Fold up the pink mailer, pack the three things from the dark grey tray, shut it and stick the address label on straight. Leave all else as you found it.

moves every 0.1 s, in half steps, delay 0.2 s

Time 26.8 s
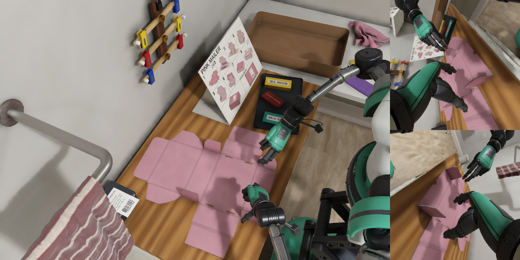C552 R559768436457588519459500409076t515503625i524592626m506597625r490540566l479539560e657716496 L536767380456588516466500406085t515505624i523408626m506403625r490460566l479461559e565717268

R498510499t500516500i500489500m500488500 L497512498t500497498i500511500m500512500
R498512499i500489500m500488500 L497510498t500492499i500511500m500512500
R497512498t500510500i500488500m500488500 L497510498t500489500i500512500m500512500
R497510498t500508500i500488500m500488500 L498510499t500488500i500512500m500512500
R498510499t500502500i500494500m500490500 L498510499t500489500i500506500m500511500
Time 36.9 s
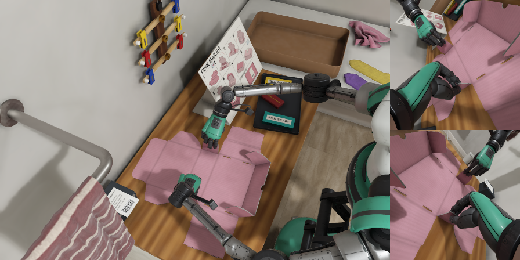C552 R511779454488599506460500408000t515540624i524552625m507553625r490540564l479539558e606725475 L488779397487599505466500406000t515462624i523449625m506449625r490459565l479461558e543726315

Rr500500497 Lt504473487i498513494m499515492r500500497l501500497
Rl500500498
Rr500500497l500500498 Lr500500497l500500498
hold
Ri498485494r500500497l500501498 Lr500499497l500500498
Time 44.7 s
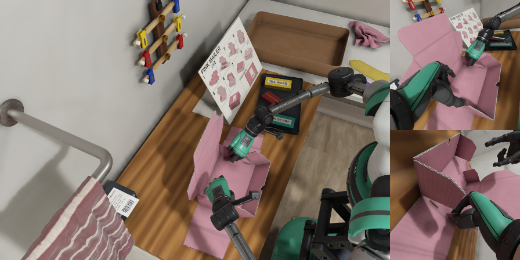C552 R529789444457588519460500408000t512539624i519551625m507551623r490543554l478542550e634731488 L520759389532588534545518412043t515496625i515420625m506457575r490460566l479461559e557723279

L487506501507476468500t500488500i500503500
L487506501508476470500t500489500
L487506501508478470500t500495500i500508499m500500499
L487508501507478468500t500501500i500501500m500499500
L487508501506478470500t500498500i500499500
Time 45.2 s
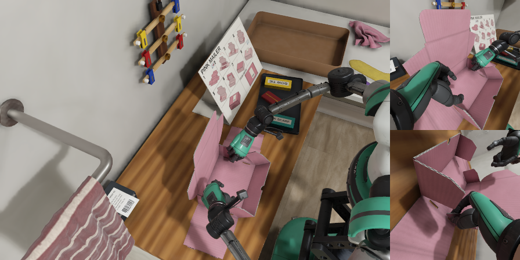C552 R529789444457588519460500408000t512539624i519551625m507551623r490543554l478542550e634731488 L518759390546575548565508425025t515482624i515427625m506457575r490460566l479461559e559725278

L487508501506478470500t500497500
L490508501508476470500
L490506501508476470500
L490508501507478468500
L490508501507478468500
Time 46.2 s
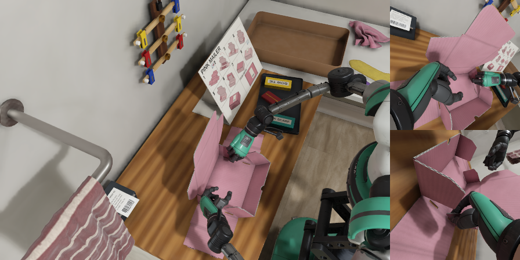C552 R529789444457588519460500408000t512539624i519551625m507551623r490543554l478542550e634731488 L514761390552538576585474455022t515479624i515428625m506456575r490460566l479461559e562725275

L492514502506480473500
L491522503503484478500
L491538503502490487500
L493552503
L493552503
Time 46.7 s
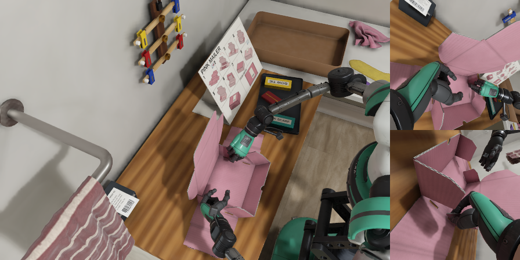C552 R529789444457588519460500408000t512539624i519551625m507551623r490543554l478542550e634731488 L513764390545522586584457467022t515479624i515428625m506456575r490460566l479461559e563727275

L494540501
L496532502500500500500
L499526502
L500524500
Li498493501
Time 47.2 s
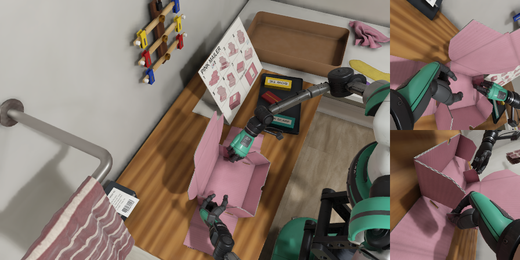C552 R529789444457588519460500408000t511539624i519551625m507551624r490543554l478542550e634731488 L512773391545521587584457467020t515479624i517433625m506456575r490460566l479461559e564733278

L497516501i497491501
Li497488501
Rt506524490i502489495m498492496 Li496487501
R496510507t502509498i501497499m499497499r500500501 Li496485501
R496506507t500499500i499500500m500501500r500500501 Li495484501
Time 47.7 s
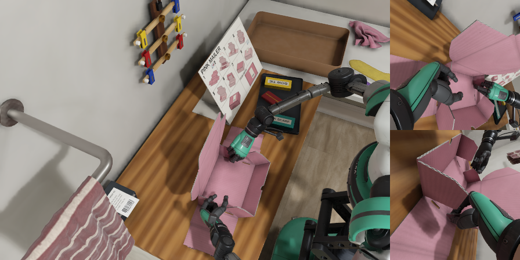C552 R530790444457588519460501408000t511538624i519551625m507551624r490543554l478542550e634731488 L512774391544522587585458467018t515479624i517435625m506456575r490460566l479461559e564733278

R494504506t500499500i497501500r500500501 Li494483501
R494502506t500499500i498502500m501502500r499500500 Li494482500
R495500504t500499500i499502500m501502500r500500499 Li494481500
R498498503t501495499i500507500m500507500r500499502l500499502 Li494480500
R512492496501500503500t503490499i501513500m501512500r500499504l500499503 Li494479500
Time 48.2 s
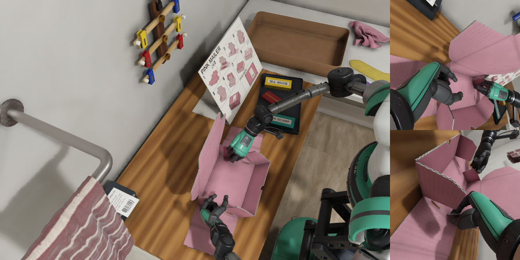C552 R530789445459589518460500408002t511536625i518553625m507553624r490544554l478542550e634731488 L512774391544522587585458467019t515479624i516434625m506456575r490460566l479461559e564733278

R531486490503500509500t503491500i502514501m501512501r500499506l501498506 Li494478500
R543482483504500512500i504510500m500508501r500497506l501499504 L497518498i494477499
R543482483505500513500t501498500r500498506 Li494476499
R541482482507500512500i502502500l501499503 Li494476499
R541482482507500512500t501500500i501501500m499501500r500500504 Li494476499
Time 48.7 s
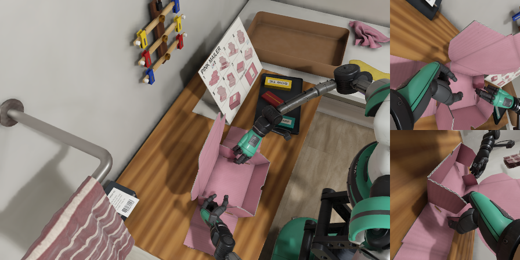C552 R538785442452585521460500408025t514526624i522567625m508567625r490540562l479540556e642729491 L512773391544522587585458467020t515479624i515432625m506456575r490460566l479461559e564733278

R541482482504498512500l500499503 Li494475499
R537484484504498512500i501500500
R521492490 Li494474498
R505498496502500501500 Li494474498
hold
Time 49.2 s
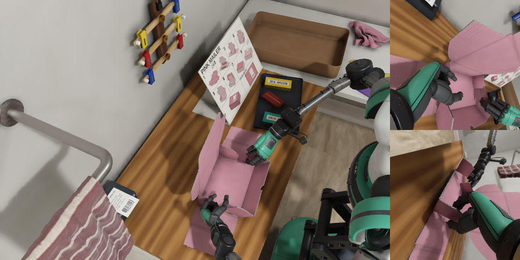C552 R548780438443579524461500408026t515526624i524567625m507568625r490540566l479539559e652726493 L513773391544522587585458467021t515479624i515430625m506456575r490460566l479461559e564733278

Li494474498
hold
Li494473498
R492504502
R489506502 Li494473498
Li494472498
hold
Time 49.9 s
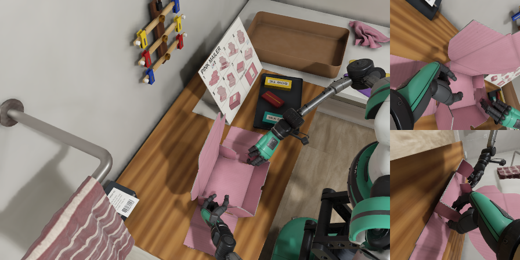C552 R548780438443579524461500408026t515526624i524567625m507568625r490540566l479539559e652726493 L513773391544522587585459467021t515479624i515429625m506456575r490460566l479461559e564733277

R493502503
Li494473497
Rt500502500i500499500m500499500
Rt500505500i500496500m500496500
Rt500505500i500496500
Rt500505500i500495500m500495500 Li495474496
Rt500505500i500495500m500495500
Rt500504500i500495500m500495500 Li495475497
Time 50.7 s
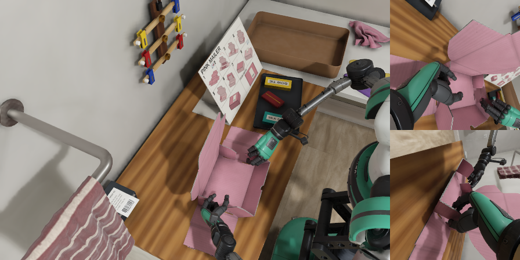C552 R547781438443579524461500408018t515531624i524564625m507564625r490540566l479539559e652726493 L513773391544522587585459467022t515479624i515427626m506456575r490460566l479461559e564733277

Rt500504500i500495500m500495500 Li494476497
Rt500505500i500495500m500495500
Rt500505500i500495500m500495500
Rt500505500i500495500m500495500
Rt500505500i500495500m500495500 Li493476498
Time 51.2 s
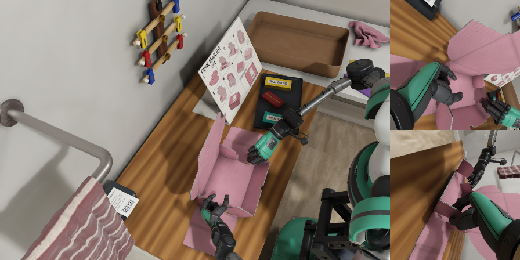C552 R547781438443579524461500408005t515537625i524556625m507557625r490540566l479539559e652726493 L513773391544522587585459467022t515479624i516427625m506456575r490460566l479461559e564733277

Rt500504498i499498499m499498499
Rt502516493i498494497m499494496r500500498l500501498
Rt503527487i497489494m499489493r500500497l501500497 Li493477498
Rt504530485i497487494m499487492l501501497
Rm499486492r500500497l501501498 Li493478499
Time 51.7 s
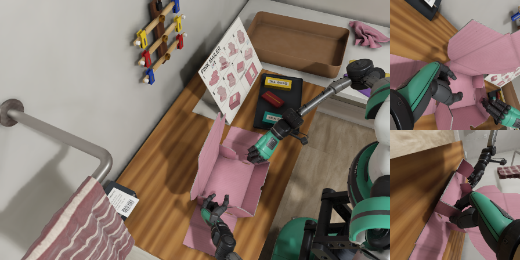C552 R547781438443579524461500408000t515540624i523553625m506554625r490540565l478539558e652726493 L513773391544522587585459467023t515479624i515426625m506456575r490460566l479461559e564733277

Rr500500497l500500498
R489504505495500489500l500500498
R486508507490500476500m496487493r499500497l500500498 Li493481498
R479510510486500467500 Li493482497
R477514509484500463500r500501497l500501498 Li494483497
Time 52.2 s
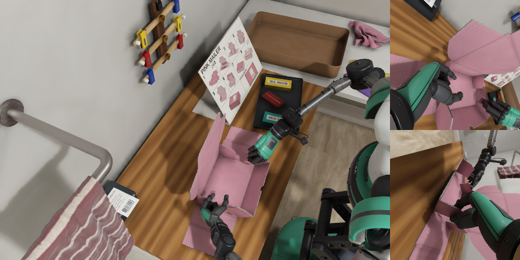C552 R547781439447581523461500408000t516541624i523552625m509553624r491540561l479540555e649726493 L512773391544522587585459467024t515479624i515424627m506456575r490460566l479461559e564733278

R476518510484500463500 Li494484497
R473520511484500463500e445506489
R473526511486500464500t504528486r500501499l500501498 Li493482498
R473530508487500462500
R473534508485500461500 L497524498502502504500
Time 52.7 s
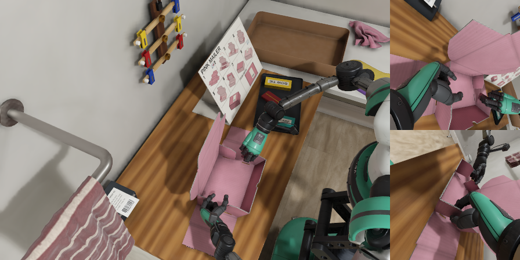C552 R543783440470595512461499408000t515541624i523552625m509553624r491541557l479541552e639726491 L512773391544522587585459467022t515479624i515427626m506456575r490460566l479461559e564733278

R474538509486500464500m496486492r499501499 L499528497506502516500
R484530506490500476500 L499532497510500524500
R492520502496500488500 L499534497512500525500
L499538497511500527500
L498540499511500527500i494482499
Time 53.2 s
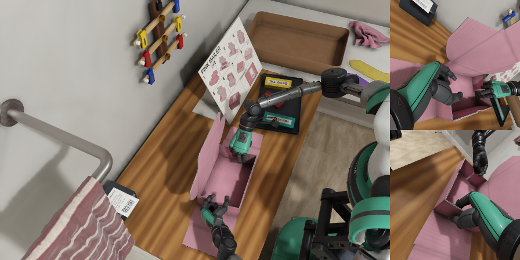C552 R538789441498600500461500408000t515541624i523552625m509553624r490542556l478542551e625730485 L512774391541523588589472465022t515479624i515428625m506456575r490460566l479461559e568737278

R499512502 L496542499511500527500i494484499
L495544497510500524500i494488499
L496542495507500514500t497495499i498502499m500500499
Lt494485497i501519497m500500497r500500498l500500498
R494502501 L494502501499500497500t492475492i503530492r500500497l501500497
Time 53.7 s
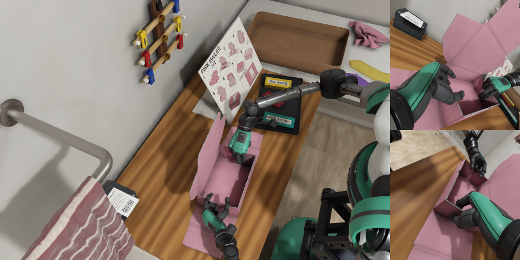C552 R538789441500600500461500408000t515541624i523552625m509553625r490542556l478542551e624730485 L513778391534524591593504464025t525477624i515419626m506456574r490460566l479461559e580752284

Lt492473491i503531491m500500497
R494502501500500500500t505528486i497489495m496485491r500501500 L496502499501500498500t493482493i502522492m500500497r500500497l501499497
Lt496493497i501510497m500500497r500500497
R500504500 Lm500500497l500500498
Lt496496498i501507497m500500497r500500497l500500498
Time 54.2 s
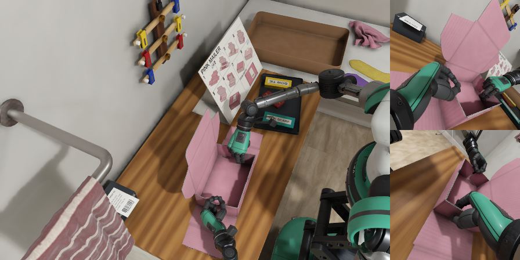C552 R538789442501600500461500408000t515541624i523552625m507554625r490543556l478542551e624730485 L512778391534524591593505463000t521456619i518447620m506456570r490460562l479460556e580752284

R501506498i498488495m500486492 L502516501t496504501i500500501m500500497l500500498
R505508496 L506532499499500497500t495508503i499495502m500500497r500499497l500499498
R508510496502500501500 L508540498t495511504i499491503m500500497l500499498
L508538498498500496500t493513504i498488503m500500497
Lt491516504i498486503m500500499r499499499l500499499
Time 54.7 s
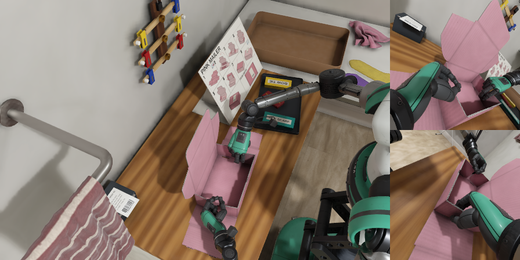C552 R538789441500600500461500408000t513541623i522552625m504554625r490543556l478542551e625730485 L512779391534524591593505464000t524457619i518447621m507456565r490459558l479460553e580753285

Lt489517504i497485503m500500501r499499500l500500501
Lt489518504i497484503m500500503r499499502l500500502
R503508499t504515495i499494498m501493497 Lt491518504m500500502r500500502
R502504501t501500500i500499500m500499500 Lt492517504i498487503m500500502r500500503
R502502501t500499500i500501500m500501500 Lt491515504i498489503m500503505r500500504l501502504
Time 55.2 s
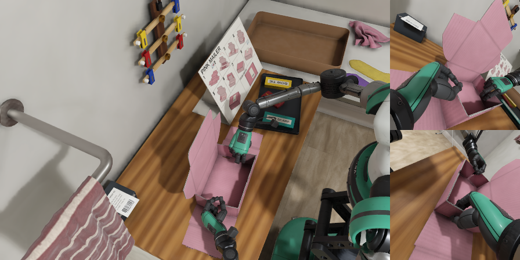C552 R539789441499600500461500408000t513541623i522552625m504554625r490543556l478542551e625730485 L512779390534524591593505464000t526458620i518445622m507456565r490458558l478459553e580752284

R500500500t500499500i500502500m499502500 Lt490514504m500501507r500501504l500501503
R500490500t501499500i500502500m499503500 Lt487516504i497488503m500500507
R497474501t501498500i500503500m499503500 Lt485518504i497486503r500500502l500500502
R496452502t501491500i500509500m501508500r500498503l500499503 Lt482520504i496484503r500500502
R498434499t501486500i501515500m502514500r500497504 Lt479522504i495483503r500500502
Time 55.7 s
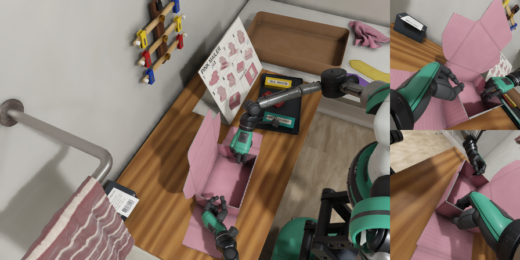C552 R540787441500600500461500408003t513538624i522555625m503557625r490543556l478542551e626729486 L512779390534524591593505464000t530461621i518443623m507457573r490459563l478460556e580752284

R498422499t501487500i501514500r500498507l501498506 Lt477523503i495483502m499499502l501500501
R498418499t501491500m502508500l500499503 Lt475523502i494482502r500501501l501500501
R495440518497502501500r500500504 Lt473523500i494483501
R490478551491506503500r500500502l500500502e522486515 Lt471522499i493483500m500500501l500501501
R485508579487510505500r500500502 Lt471521499i493484500
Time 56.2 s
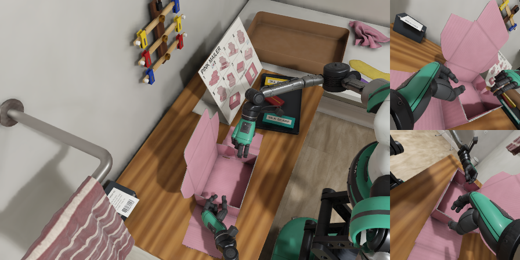C552 R541769441499600500461500408032t514523624i523571625m506571625r490540563l478540556e627723489 L512778391534524591593505464007t528468624i517437626m506456574r490460565l479460559e580752284

R484518588486512507500r500500502 Lt471521498i492484500
R497500476504496498500l501500502 L494504501500500500500t471518498i492487500m500501500
Lt470517498
Lt472514497i493491500m500502500
Rl500499501 Lt481509497i495499500
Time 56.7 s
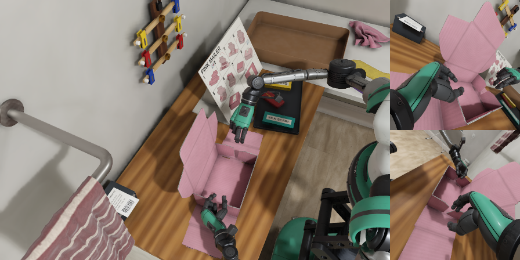C552 R540768447497600495459494409034t514522624i523571625m506572625r490540566l479540558e628723490 L511776392534526591593505464018t515475624i514428626m506456575r490460566l478461559e578751283

Lt484508497i495500499
R501500510498502499500 L515526503501500498500t500496500i500510498m500500499
R495506540493506503500 L523550501502500497500t506485498i503520495m500500497r500499498l501499498
R489512577487510505500 L533572498502500497500t508478494i505526492m500500497r500500497
R488516600483512508500 L527566499501500496500t502484494i503519493m500500497l501499497
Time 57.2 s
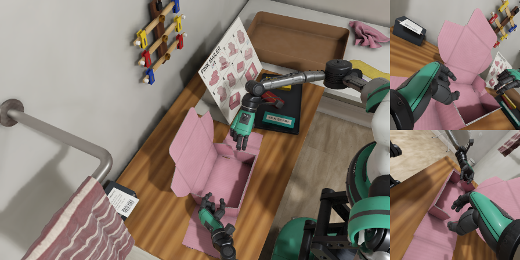C552 R539768447498600497458496409034t514522624i523571625m506572625r490540566l478539560e629723490 L510775391534525591593505464013t508471623i514429626m506457574r490460566l478461559e578751283

R486516599483512508500 Lt492499499i500506498m500500497r500500497
R490514565489508505500e506500502 Lt486511505i499497502m500500497r500500497l500500498
R495502489501498498500e500498500 L494504501500500500500t485515507i498490505m500500497l500500498
R498496467e497500501 L494502501i498490504m500500497r500500497l500500498
Lm500500497l500499498
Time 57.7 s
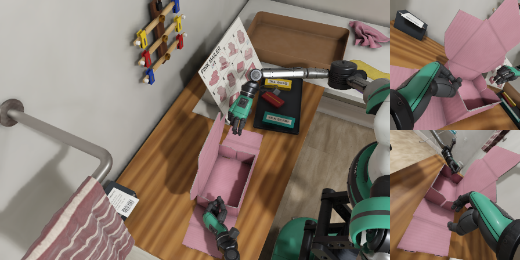C552 R538770466491598485451483414034t514522624i523571625m506572625r490540566l478539560e633724491 L513781390534524591593504464000t531447616i518455619m506457569r490460562l479460556e581753285

Lm500500497r500499497l500499498
R499500502 L501512503501500498500
Lt488511504i498492503m500499498r500499498l500499498
R495506511499502502500 L499518502t488513504i498490503r500499499
R489508527496504502500 L500530500t488514505i498488504m500499500r500499500l501500500
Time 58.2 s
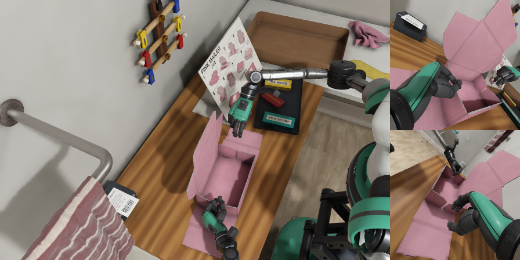C552 R538769462493599487453485413034t514522624i523571625m506572625r490540566l478539560e632724491 L513780391534524591593504464000t528451619i518452621m506457565r490459558l478459553e581753284

R490508529494504501500 L502534501t488515505i498487504m500500502r500499502l501501502
R493508517 Lt487516505i498486504m500500504r500500503l501501503
L501532503498502496500i497485504m500500504r500501504l500501503
R494504501 Lt486517505m500500504l500501503
Lm500500503r500501503
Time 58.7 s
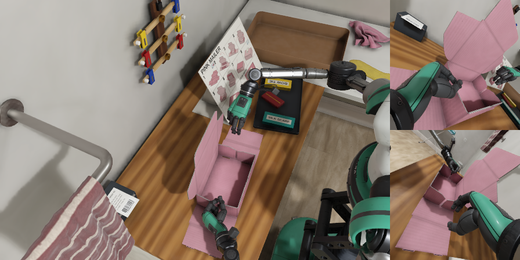C552 R537770466491598485451482414034t514522624i523571625m506572625r490540566l478539560e632725491 L513780391534524591593505464000t529452619i518453621m507456567r490458560l479460554e581754285

Li497484505m500500503l500500502
Lr500500502
Rt500498501i500504501m500497499
Rt500489502i498514502m499485490
Rt500477501i496525501m499473471 Lm500500501l501501501
Rt501471499i495527499m500477459
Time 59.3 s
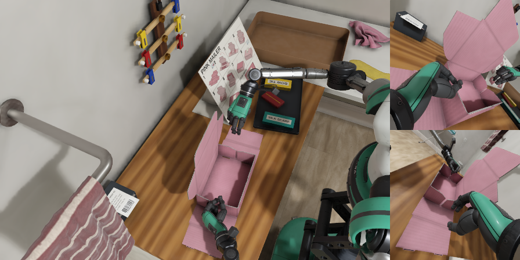C552 R537770466491598485451482414036t514521625i523573626m506570625r490540566l478539560e632725491 L513780391534524591593504464000t529452619i518453621m507456572r490459564l478460557e581754285

Rt501476497i494521497m501487462
Ri495511497m501499479
Rm501499491
Rm500500496
Rt500499500
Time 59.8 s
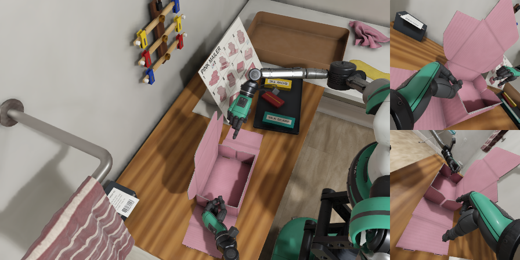C552 R537770466491598485451482414070t515489623i516605624m506544577r490540566l478539560e632725491 L513780391534524591593504464000t529452619i518453621m506456572r490459564l479461558e581754285

R497508508501500498500t500510501i500494501
R502516518504502498500t500515501i500489502 Lt486517505r500500501
R508524527t500515499i500489501
R509526530505502496500t500511494i500488496 L502532501
R509526530505502496500t500511487i500488490
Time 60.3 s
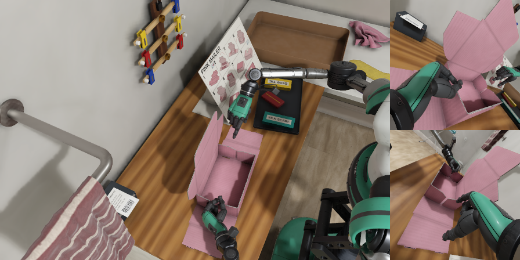C552 R538772469492599486451484414056t515499624i515597625m506544574r490540566l478539560e633725491 L513780391534524591593504464000t529452619i518453621m506456572r490459564l479461558e581753285

R510524528505502496500t501511484i501487484 Li497484504
R510526528505502496500t500505491i501490486
R510526528505502496500t500504494i500497493
R509526526t499501499i499501500
R505526521502502497500t500507498i500496501m500500498r500500498l501501498
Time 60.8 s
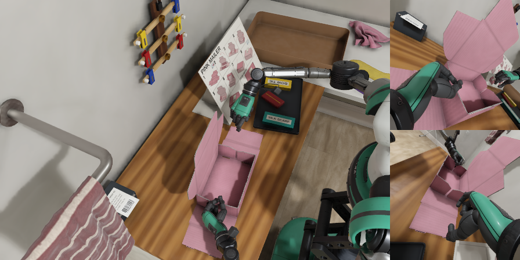C552 R542778476494599491449489415031t516514609i516578609m506544574r490540566l478539560e636725491 L513780391534524591593504464000t529452619i518454620m506456572r491459565l479461558e581753285

R502526516504502498500t499500500i500499500m501500500r500499500l501500500
R499526509t500504500i501494498m500500499r500500499l500500499
R498524506t500498499i500502498m500500501r500500501l500500501
R495524504t501502499i500502502
R493524503t501498499i500502499
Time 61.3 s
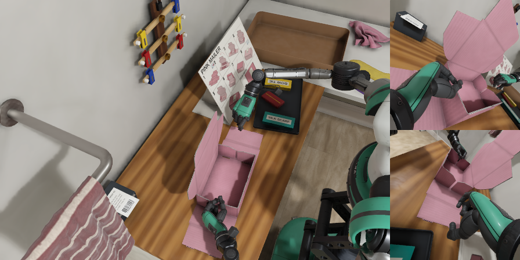C552 R544783480495600493448492415027t515518608i516576609m507544574r490540566l479539559e637726491 L513780391534524591593504464000t529452619i518454620m506456572r491459565l479461558e581753285

R494524501
R496524499t500498500
R494524501
R494528501
R494534501e492504494
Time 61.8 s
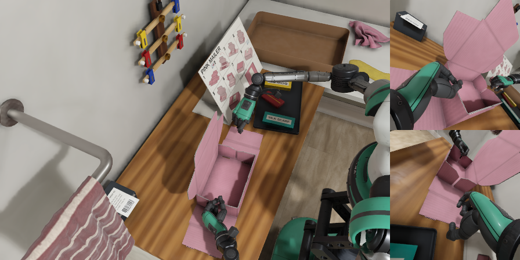C552 R544789480495600493448492415028t516517607i516576607m506544574r490540566l479539560e636729490 L513780391534524591593504464000t529452619i518454620m506456572r491459565l479461558e581753285

R494536501
R494530501
R496526499
R494520501
R496516502
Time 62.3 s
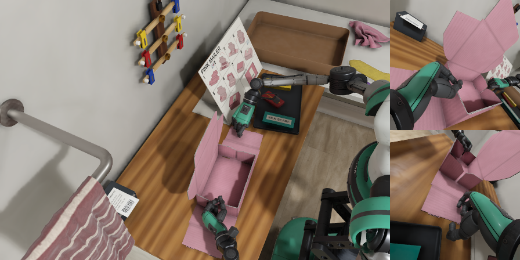C552 R544796480495600493448492415028t516517607i516577607m506544574r490540566l479539560e634730489 L513780391534524591593504464000t529452619i518454620m506456572r491459565l479461558e581753285

Rt499500500
hold
R494516501
hold
hold
R494512494
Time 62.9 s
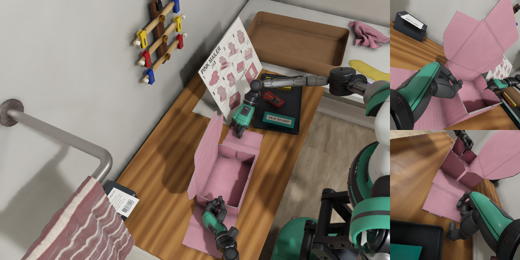C552 R544797480495600494447493415028t517517606i516577607m506544574r490540566l479539560e634730488 L513780390534524591593504464000t529452619i518453621m506456572r491459565l479461558e581753285

R492508487t498499500
R490508483
R488508482t499500500
R488508482
R488508482
R490508483
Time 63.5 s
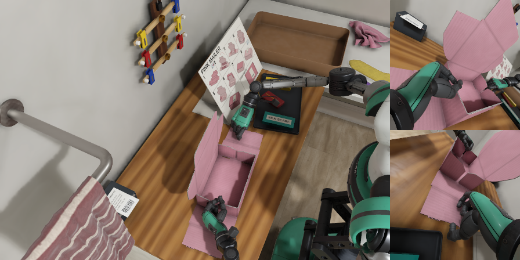C552 R543797478495600494447493415030t515516607i516577607m506544574r490540566l479539560e634731488 L513780391534524591593504464000t529452619i518453620m506456572r491459565l479461558e581753285

Rt502503499
R490508486t502504499
Rt502505499
hold
Rt502506498
R490506486
R492498487t502507498
R493486488
R491470484t503507497
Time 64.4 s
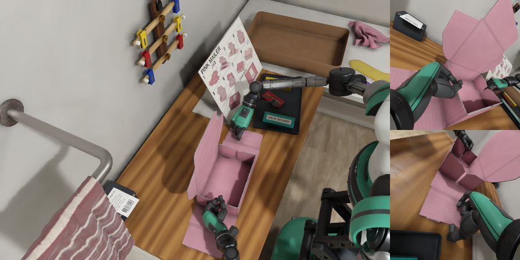C552 R543796477495600494448493415031t515515608i516577607m506544574r490540566l479539560e633731488 L513780391534524591593504464000t529452619i518453620m506456572r491459565l479461558e581753285

R487458479t503507496
R482454469t503507496
R481456461t502507496
R477462451497500498500
R475470444
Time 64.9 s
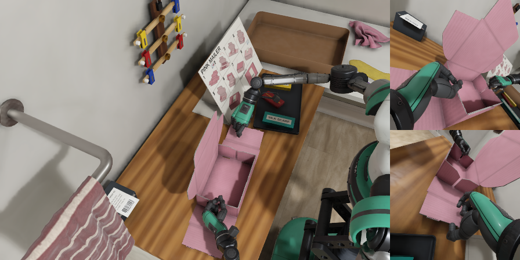C552 R542787476495600494448492415029t516517607i516577607m506544574r490540566l479539560e635727490 L513780391534524591593504464000t529452619i518453620m506456572r491459565l479461558e581753285

R472480438e487496498
R474492439e485498497
R477500448t501499500
R481492468t500498501
R493484500t500497501
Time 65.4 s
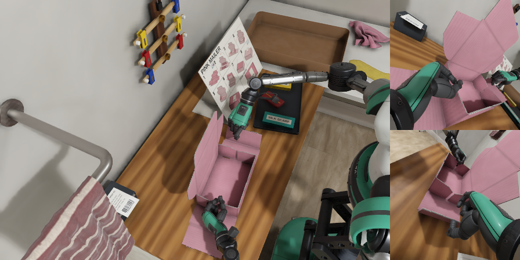C552 R538780464496600493448492415023t517522604i516577607m506544574r490540566l479539560e632726490 L513780390534524591593504464000t529452619i518453620m506456572r491459565l479461558e581753285

R508478532497500501500t499497501
R516480552487498505500t499497501
R518490556474494514500t499497501
R517498557469492518500
R517502557466492518500
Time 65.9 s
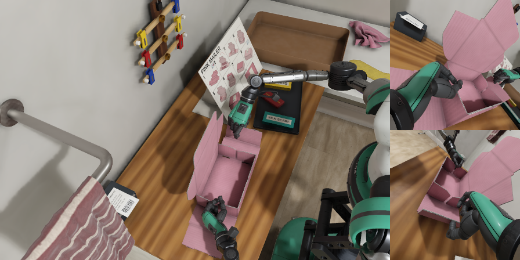C552 R539775467493599487449485415027t517518606i516577607m506544574r490540566l479539560e635726491 L513780391534524591593504464000t529452619i518453620m506456572r491459565l479461558e581753285

R517502557466492518500
R518504553470492516500
R509504533481494511500
R500504514
hold
